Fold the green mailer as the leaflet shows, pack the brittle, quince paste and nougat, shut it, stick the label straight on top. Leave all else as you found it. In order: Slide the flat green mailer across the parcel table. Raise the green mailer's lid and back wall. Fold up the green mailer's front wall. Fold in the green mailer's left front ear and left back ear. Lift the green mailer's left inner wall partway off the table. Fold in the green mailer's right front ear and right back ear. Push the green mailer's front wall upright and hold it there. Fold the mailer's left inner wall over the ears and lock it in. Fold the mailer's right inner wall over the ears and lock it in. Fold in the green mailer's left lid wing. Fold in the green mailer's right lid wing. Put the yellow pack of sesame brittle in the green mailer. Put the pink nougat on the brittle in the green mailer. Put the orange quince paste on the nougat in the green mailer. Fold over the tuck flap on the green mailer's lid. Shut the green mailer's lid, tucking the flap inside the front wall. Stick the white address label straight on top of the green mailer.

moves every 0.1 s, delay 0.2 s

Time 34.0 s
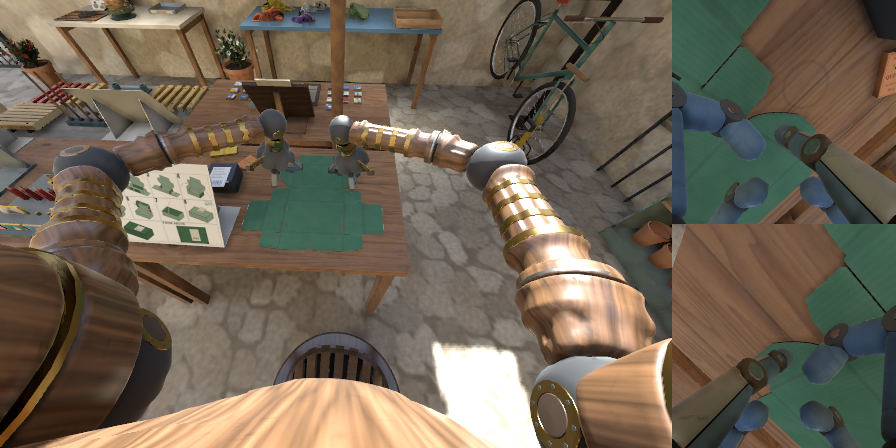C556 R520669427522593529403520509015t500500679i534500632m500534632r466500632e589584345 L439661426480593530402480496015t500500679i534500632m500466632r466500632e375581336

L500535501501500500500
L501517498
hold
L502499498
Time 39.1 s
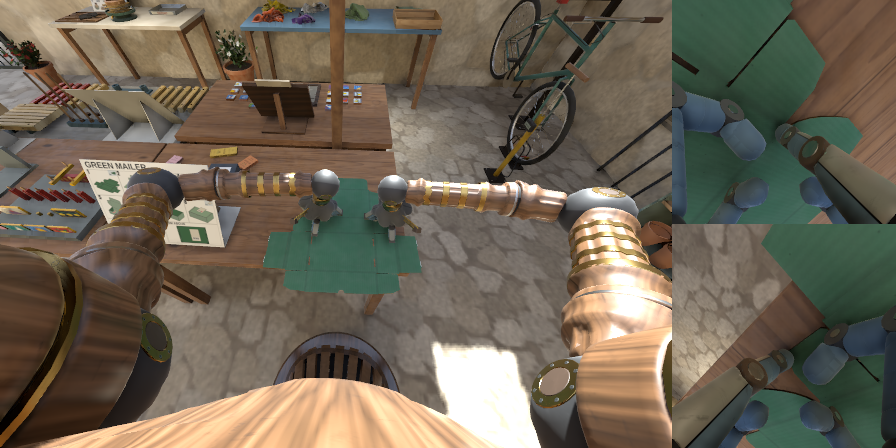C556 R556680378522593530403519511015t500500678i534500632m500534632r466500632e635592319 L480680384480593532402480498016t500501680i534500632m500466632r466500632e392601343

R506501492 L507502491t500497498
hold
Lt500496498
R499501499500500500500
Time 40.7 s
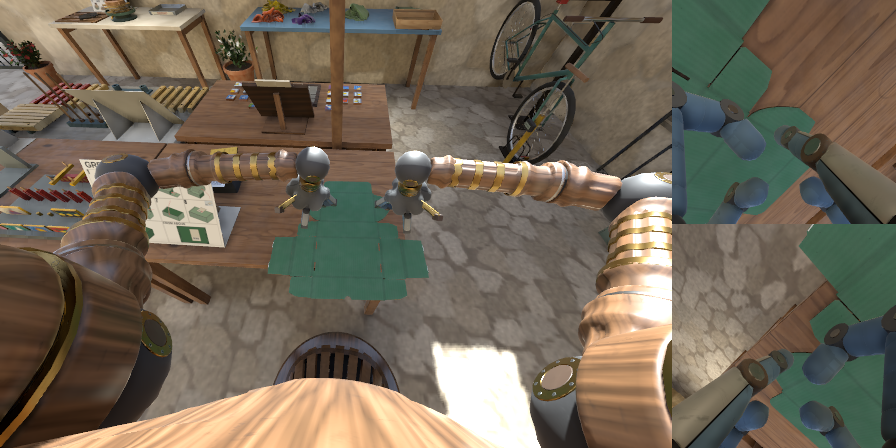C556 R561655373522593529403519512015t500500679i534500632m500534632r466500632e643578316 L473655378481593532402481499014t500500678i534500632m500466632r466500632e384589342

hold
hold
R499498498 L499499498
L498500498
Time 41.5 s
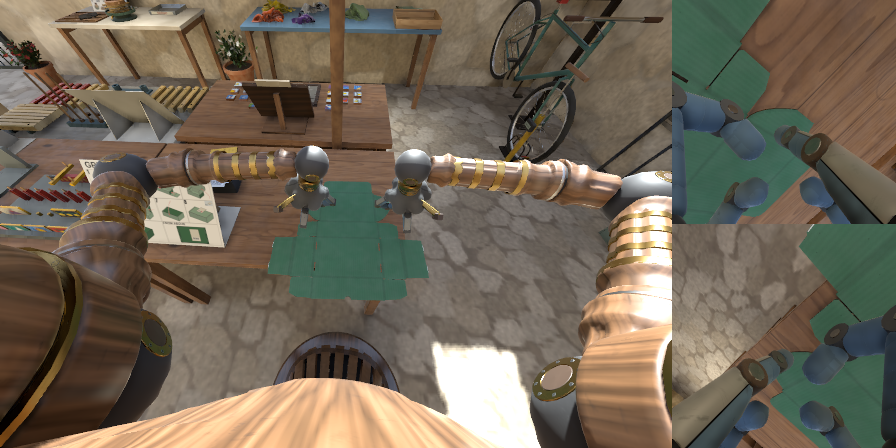C556 R561655373522593529403520512015t500500679i534500632m500534632r466500632e642577316 L473655378481593531402480499014t500500678i534500632m500466632r466500632e383589341

Lt500498500i498500504m500501505r501500504
Lt500492496i494499523m500505523r506499523
Lt500483490i492497545m499508545r508498545
Lt500479486i503495550m499497550r497497550
Lt500478484i501495533m499500534r499497533
Li500497513m500501513
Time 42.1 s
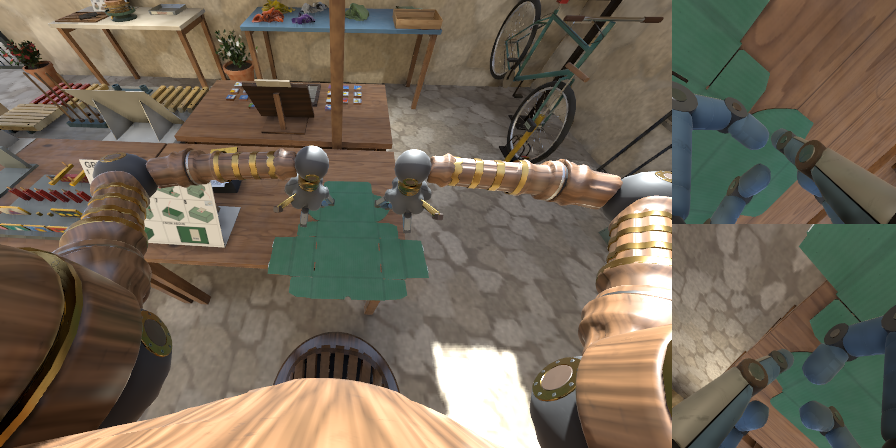C556 R561655373522593529403520512015t500500679i534500632m500534632r466500632e642577316 L473655378481593531402480499004t500492675i531499656m500469656r469500656e383589341

hold
Lm500502500r504500500
Lt500498498m500503500r501500500
Rt500494503i501500505m500501505r498500505
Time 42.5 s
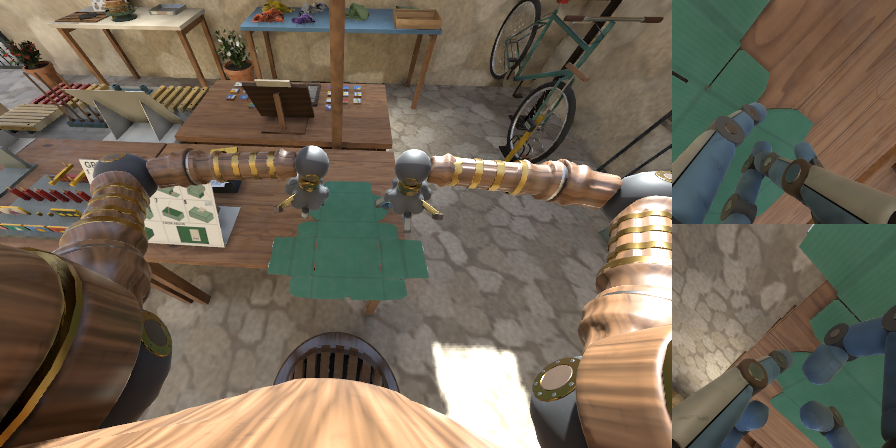C556 R561655373522593529403520512015t500500679i534500632m500534632r466500632e642577316 L473655378481593531402480499000t500473661i534495690m499465690r467497689e383589341

Rt500467511i511500525m500511525r488500525 Lt500498498m500505499
Rt500428511i540500544m500540544r460500544 Lm500504499
Rt500413502i560500541m500560541r440500541 Lt500497497m500503499
Rt500422490i559500523m500559523r441500523 Lm500504499
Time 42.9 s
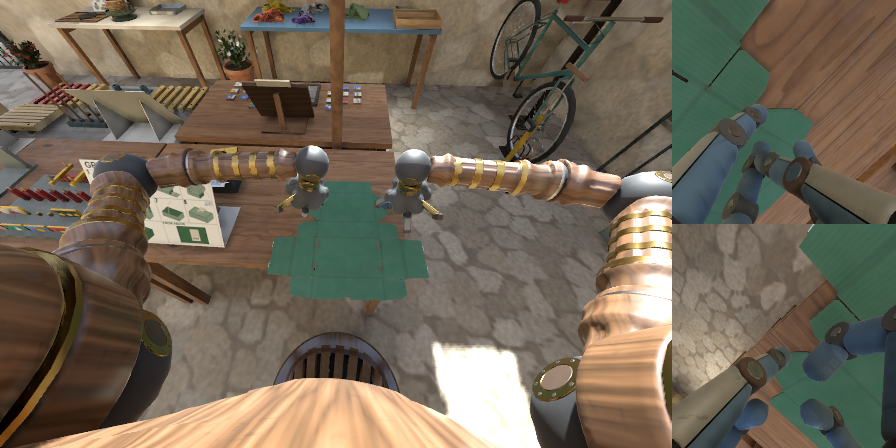C556 R561655373522593529403520512025t500492683i536500639m500536640r464500640e642577316 L473655378481593531402480499000t500473661i532495689m499463691r468497689e383589341

Rt500454488
Lt500499499
Ri510500498m500509498r490500498
Ri507500499
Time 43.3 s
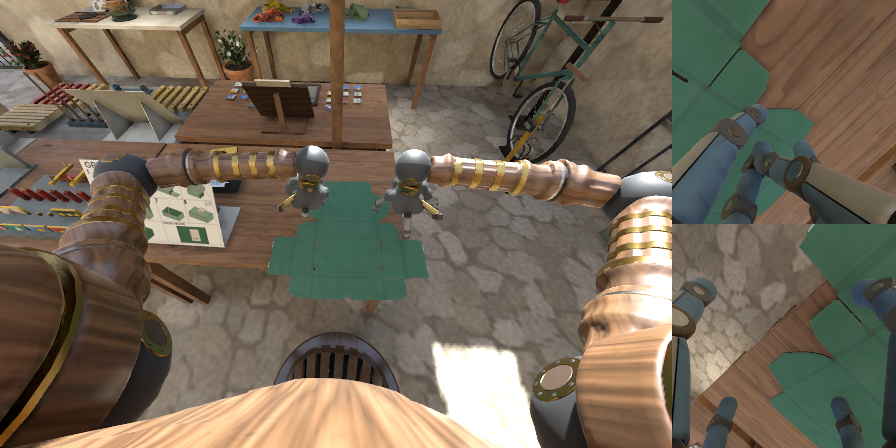C556 R561655373522593529403520512184t500396682i600500680m500600681r400500681e642577316 L473655378481593531402480499000t500473661i532495689m499464690r468497689e383589341

Rm500505499r495500499 Lt500499499m500503499
B496499501
Lt500499499 B486497504
Lm500502500 B472493508
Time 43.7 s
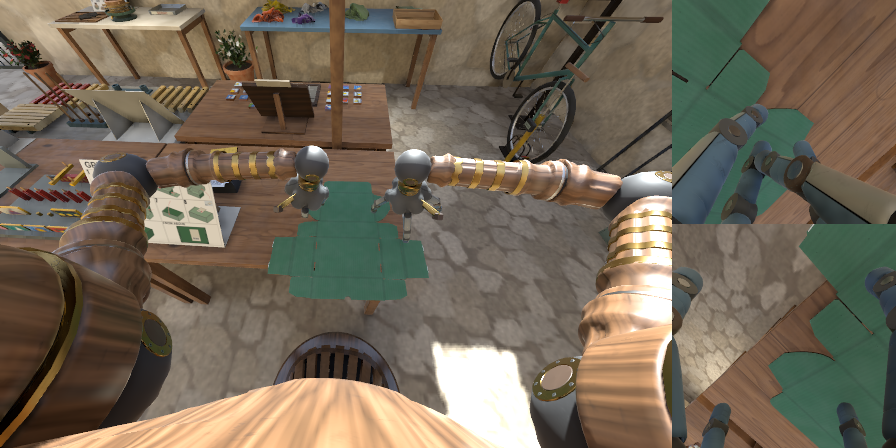C556 R561655373522593529403520512195t500390679i610500679m500609679r391500679e642577316 L473655378481593531402480499000t500473661i532495689m499465690r468497689e383589341

B459489511
Lm500502500 B450487514
Lm500503499 B446486515
Lt500499499 B446486515
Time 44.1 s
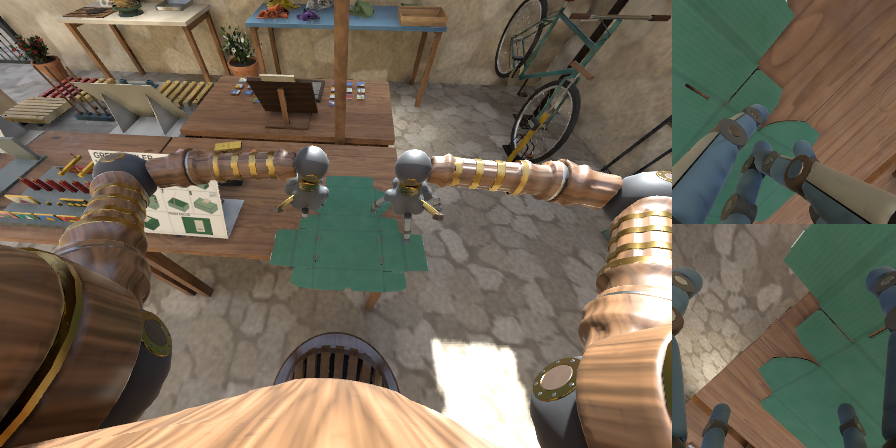C556 R561655371522593529403520512195t500390679i610500679m500610679r390500679e643577313 L473656376481593531402480499000t500473661i532495689m499464690r468497689e383589339

Lm500503499 B451487514
B461490511
B473493508
B487497504
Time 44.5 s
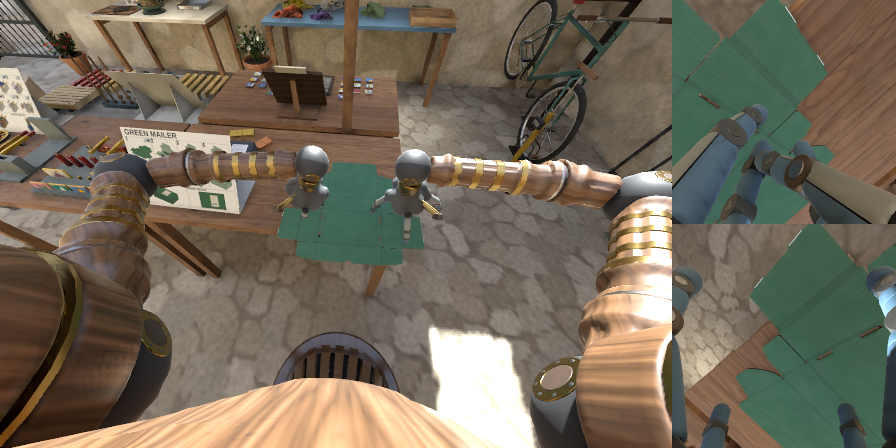C556 R561655373522593529403519512195t500390679i610500679m500610679r390500679e642578317 L473655378481593531402480499000t500473661i532495689m499465690r468497689e383589343

hold
hold
R506498501499499507500t500501500i499500500m500499500r501500500 L504501496501496496500e498497500 B500500500
R513494500499498515500t500506501i492500502m500493502r508500502 L509501489503493493500e496494500
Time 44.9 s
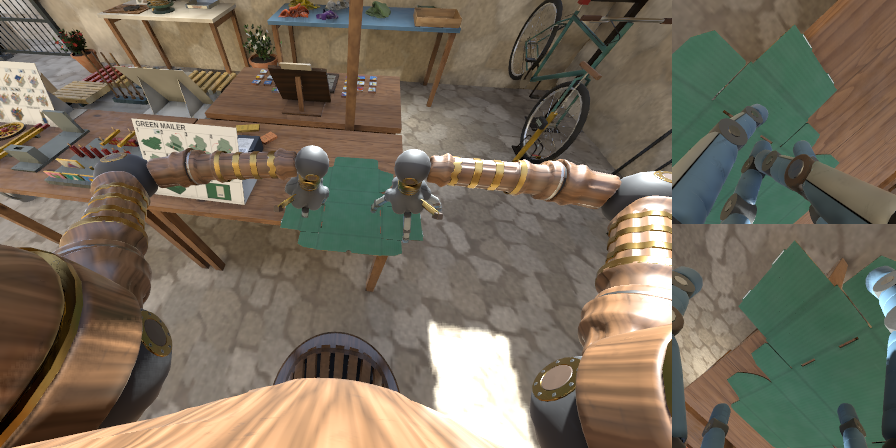C556 R561655374522593529403519512195t500390679i610500679m500610679r390500679e642578317 L473655379481593531402480499000t500473661i532495689m499465690r468497689e383589343

R517492499499498519500t500502500i498500500m500498500r502500500 L511501486504492492500e497501498
R517493501499498519500t500504500i496500500m500496500r504500500 L511503488504491491500e497511495
R516495505498498519500t500503499i498500499m500498499r502500499 L510505492503491491500
R514496505498497519500i497500499m500497499 L509505492503492491500
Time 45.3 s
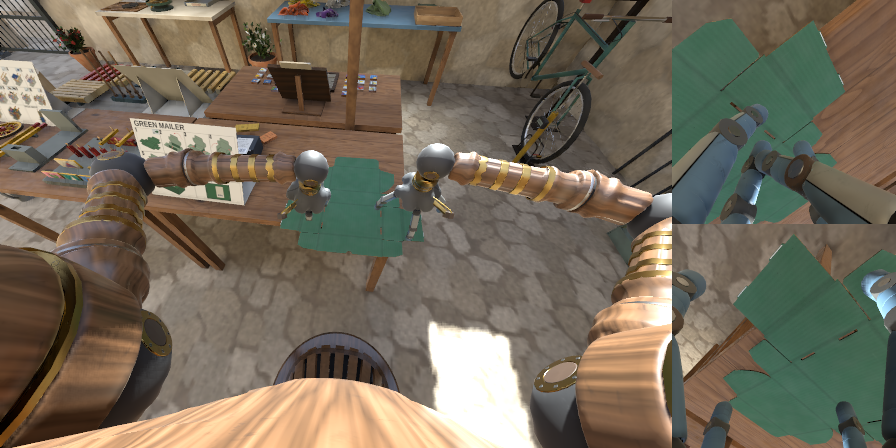C556 R565654374505596527400503509192t500394680i605500680m500606680r395500680e652581303 L476656375486593533401488490000t500473661i532495689m499465690r468497689e382588341

R514495505499497518500t500503499i497500499m500497499r503500499 L509505492503492491500
R515494503499498518500t500503500i496500500m500496500r504500500 L510505490503492491500
R515495503499498518500t500503500i495500500m500495500r504500500 L510504490503492491500
R515495504499498518500t500503500i495500500m500495500r504500500 L510504490503492491500
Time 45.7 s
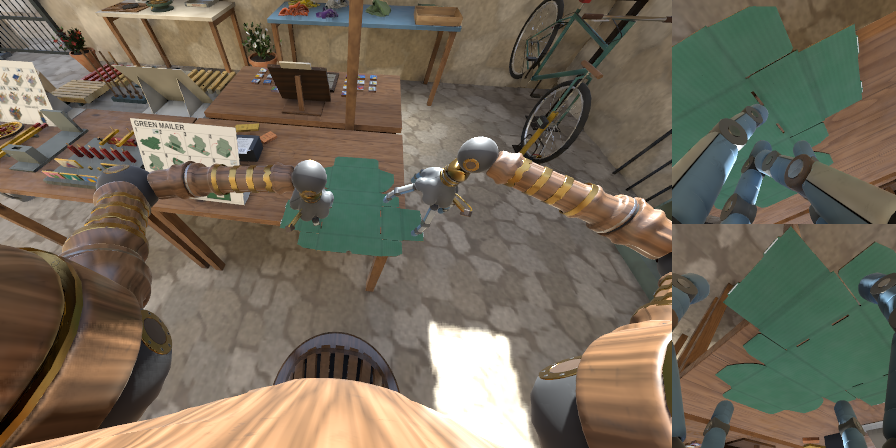C556 R570652376477594524403475506185t500398679i602500679m500602679r397500679e660589286 L481659372494593536403503477000t500473661i532495689m499465690r468497689e381596338

R515496504498498518500t500503500i495500500m500496500r504500500e500523479 L510504490503491491500
R515496504498498518500t500503500i495500500m500496500r504500500e498522483 L510504491503491491500
R514496504498498518500t500503500i496500500m500496500r504500500 L510504491504492491500
R514496504498498518500t500503500i495500500m500496500r504500500 L510505490504492491500
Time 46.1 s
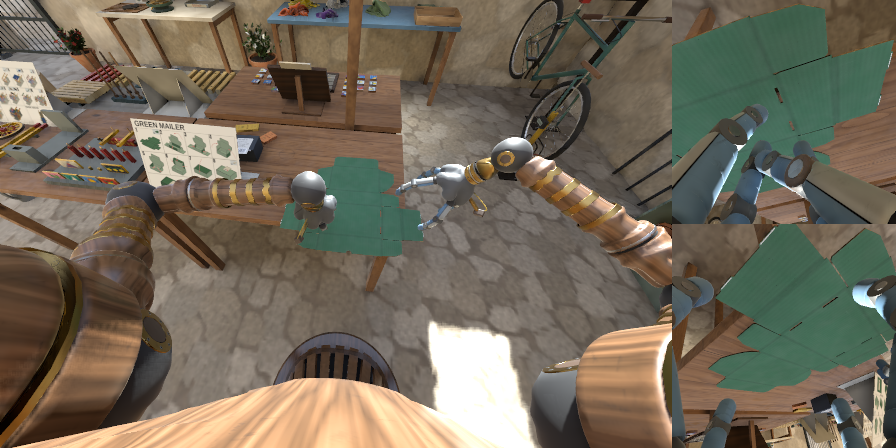C556 R576650378452585521413450504175t500402679i596500679m500596679r403500679e662599274 L486661368501592540408517464000t500473661i532495689m499465690r468497689e381605334

R513496503499498518500t500503500i496500500m500495500r504500500 L509505490503492491500
R513496503499498518500t500503500i495500500m500495500r504500500 L509504491503492492500
R513497504499498518500t500503500i496500500m500495500r504500500e489521502 L509504491503491492500
R513497505498498518500t500504500i495500500m500495500r504500500 L510505490503491491500
